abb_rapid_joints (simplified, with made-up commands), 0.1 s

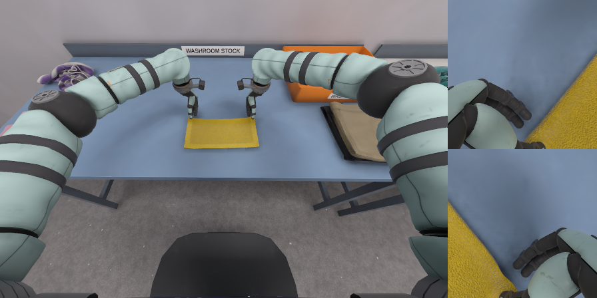R joints 102 37 -96 60 124 -80 59, 619 -110 834, -50 -6 -87, 86 11 -50, 28, tips 12 19 104, 18 60 105, 3 60 105. L joints 89 38 -71 62 110 -95 64, 619 127 834, -49 5 -87, -86 10 50, 29, tips 13 -19 104, 18 -60 105, 3 -60 105. Torso joints 174. Base. Head 0 46. Camera 185 0 1275, 52 0 -85, 0 -100 0
T_ROB_R: MoveAbsJ [102.0,36.6,-96.2,60.2,124.0,-79.6,59.0], v10, fine, tool0;
T_ROB_R: g_MoveTo 28.2;
T_ROB_R: Set_thumb [12.5,18.9,104.4];
T_ROB_R: Set_index [17.9,59.7,105.5];
T_ROB_R: Set_middle [3.3,59.8,105.0];
T_ROB_L: MoveAbsJ [89.4,37.8,-71.1,61.7,109.9,-95.2,64.5], v10, fine, tool0;
T_ROB_L: g_MoveTo 28.5;
T_ROB_L: Set_thumb [12.7,-18.9,104.2];
T_ROB_L: Set_index [17.8,-60.1,105.2];
T_ROB_L: Set_middle [3.4,-59.9,105.1];
Set_torso [174.4];
Set_base [0.0,0.0,0.0];
Set_head [0.1,45.8];

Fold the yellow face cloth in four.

T_ROB_R: MoveAbsJ [102.2,36.1,-95.7,58.2,124.7,-80.6,57.9], v80, fine, tool0;
T_ROB_R: g_MoveTo 28.0;
T_ROB_R: Set_thumb [12.4,19.0,104.4];
T_ROB_R: Set_index [18.0,60.2,105.5];
T_ROB_R: Set_middle [3.3,59.6,104.9];
T_ROB_L: MoveAbsJ [90.1,37.2,-70.7,59.7,110.3,-95.7,63.4], v80, fine, tool0;
T_ROB_L: g_MoveTo 28.3;
T_ROB_L: Set_thumb [12.6,-18.4,104.3];
T_ROB_L: Set_index [17.9,-60.2,105.3];
T_ROB_L: Set_middle [3.3,-59.8,105.2];
